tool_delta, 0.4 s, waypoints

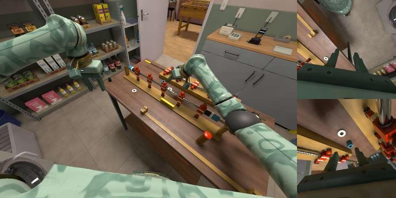R 161 420 515, -27 82 50, -94 -13 -31, 51. L -232 310 322, 0 100 -1, -100 0 4, 45. Base. Head 7 50. Camera 522, 0 77 64, 100 0 0

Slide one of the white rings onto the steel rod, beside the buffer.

R525499545501504476500 L500500500500500500501 B500500500 E501500
